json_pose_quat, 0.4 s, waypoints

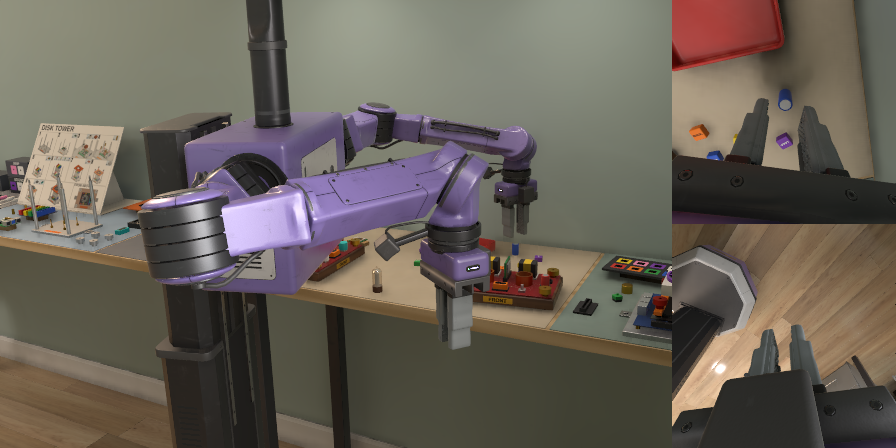R 391 -290 184, 0 0 -100, 59 -81 0, 16. L 430 587 63, 0 0 -100, 71 70 0, 31. Base. Camera 504 -1187 600, -27 92 -28, 96 27 -5
{"right": {"position": [0.391, -0.290, 0.184], "rotation": [0.000, -0.951, -0.310, 0.000], "gripper": 0.016}, "left": {"position": [0.430, 0.587, 0.063], "rotation": [0.000, -0.386, -0.922, 0.002], "gripper": 0.031}, "base": [0.000, 0.000, 0.000]}

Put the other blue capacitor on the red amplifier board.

{"right": {"position": [0.391, -0.291, 0.184]}, "left": {"position": [0.431, 0.589, 0.022], "rotation": [0.000, -0.386, -0.922, 0.000]}}
